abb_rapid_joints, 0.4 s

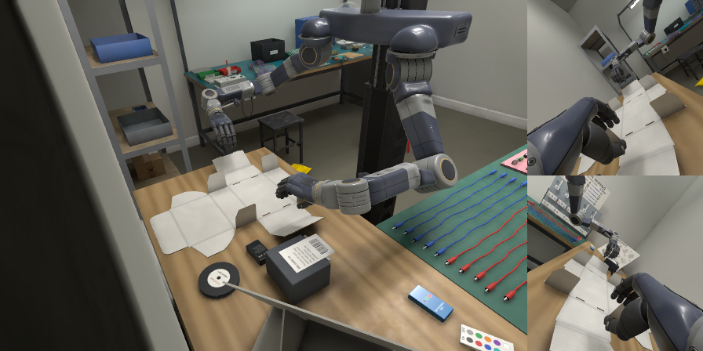R joints 65 59 -79 73 123 -79 -85, 483 -210 108, 7 48 -87, 12 86 49, 32, tips 16 25 123, 21 73 125, 4 73 125, -12 73 122, -28 75 109. L joints 59 47 -58 72 105 -90 -80, 483 211 107, 7 -48 -87, -12 86 -49, 32, tips 16 -26 124, 21 -72 126, 4 -73 125, -12 -73 122, -27 -75 109. Torso joints 541. Base. Camera 879 787 637, -39 -75 -54, -86 51 -7
T_ROB_R: MoveAbsJ [65.1,58.9,-79.0,72.6,122.9,-78.6,-84.9], vmax, fine, tool0;
T_ROB_R: g_MoveTo 32.2;
T_ROB_R: Set_thumb [15.9,25.5,123.5];
T_ROB_R: Set_index [21.0,72.6,125.1];
T_ROB_R: Set_middle [4.0,72.9,124.9];
T_ROB_R: Set_ring [-12.4,73.1,121.8];
T_ROB_R: Set_little [-27.6,75.2,109.5];
T_ROB_L: MoveAbsJ [59.2,47.3,-58.2,72.0,105.2,-90.3,-80.3], vmax, fine, tool0;
T_ROB_L: g_MoveTo 31.7;
T_ROB_L: Set_thumb [16.1,-25.8,123.7];
T_ROB_L: Set_index [21.0,-72.4,125.6];
T_ROB_L: Set_middle [4.1,-72.7,125.1];
T_ROB_L: Set_ring [-12.4,-73.0,121.7];
T_ROB_L: Set_little [-27.5,-75.2,109.4];
Set_torso [541.1];
Set_base [0.0,0.0,0.0];

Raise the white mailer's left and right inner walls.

T_ROB_R: MoveAbsJ [58.7,59.2,-76.4,51.6,126.8,-94.3,-101.2], vmax, fine, tool0;
T_ROB_R: g_MoveTo 36.1;
T_ROB_R: Set_thumb [14.9,21.5,124.5];
T_ROB_R: Set_index [21.0,72.7,124.9];
T_ROB_R: Set_middle [4.0,72.6,124.9];
T_ROB_R: Set_ring [-12.5,72.9,121.8];
T_ROB_R: Set_little [-27.5,75.1,109.4];
T_ROB_L: MoveAbsJ [54.1,51.8,-56.1,50.9,109.4,-102.1,-97.5], vmax, fine, tool0;
T_ROB_L: g_MoveTo 36.1;
T_ROB_L: Set_thumb [14.8,-21.0,124.0];
T_ROB_L: Set_index [20.9,-72.9,125.3];
T_ROB_L: Set_middle [4.1,-72.7,125.2];
T_ROB_L: Set_ring [-12.4,-73.2,121.7];
T_ROB_L: Set_little [-27.4,-75.1,109.4];
Set_base [-0.3,0.1,0.0];
